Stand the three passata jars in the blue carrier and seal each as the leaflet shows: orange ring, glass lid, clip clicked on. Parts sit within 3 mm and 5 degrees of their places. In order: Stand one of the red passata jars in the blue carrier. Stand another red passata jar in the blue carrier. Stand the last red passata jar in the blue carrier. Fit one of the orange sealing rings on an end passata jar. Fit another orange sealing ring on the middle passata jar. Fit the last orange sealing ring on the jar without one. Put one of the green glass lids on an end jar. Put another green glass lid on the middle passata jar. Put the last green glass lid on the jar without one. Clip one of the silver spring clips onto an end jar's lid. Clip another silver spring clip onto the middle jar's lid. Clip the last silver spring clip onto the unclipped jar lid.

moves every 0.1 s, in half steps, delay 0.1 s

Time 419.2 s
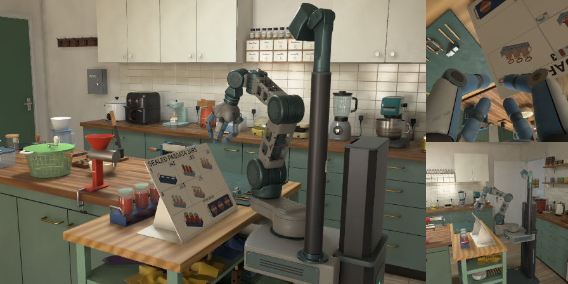C509 R505566690473592530409465524036t500472658i527500657m500527657r473500657e558528612

R544574579481512484500e459476559
R541578578481510484500e457478568
R535580577481510484500
R531584576483510484500
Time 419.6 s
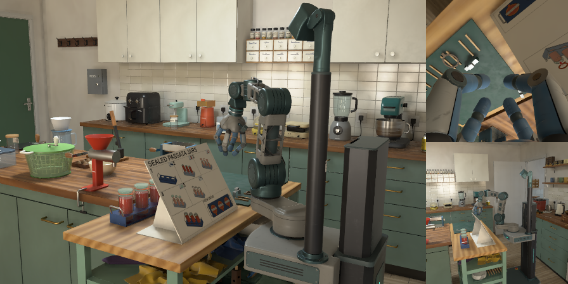C509 R516583706485597517409480535036t500472658i527500657m500527657r473500657e550523625

R527590573483508484500
R525594567486506487500
R520594558488504487500
R516582542492504490500
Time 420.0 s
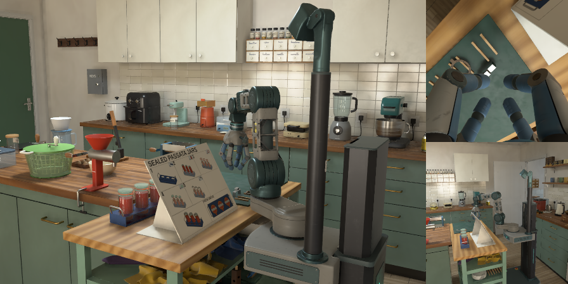C509 R522602720496600504409494542036t500472658i527500657m500527657r473500657e544523647

R510568529497502493500
R506554518499502496500
R506542511
R503524507
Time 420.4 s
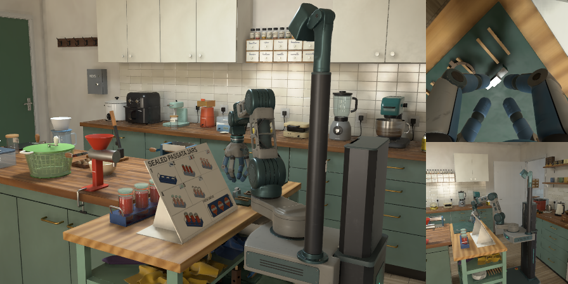C509 R525616726500600499410500544036t500472658i527500657m500527657r473500657e542526660

hold
hold
hold
R500510500t500505499i496500500m500496500r504500500
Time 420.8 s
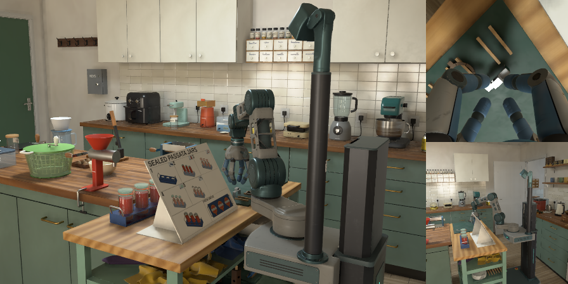C509 R525618726500600500410500544036t500472658i527500657m500527657r473500657e541526661

R500518500500502500500
R500528500t500501500i499500500m500499500r501500500
R500534500t500503499i495500498m500495498r505500498
R500528500t500499500i499500500m500501500r501500500
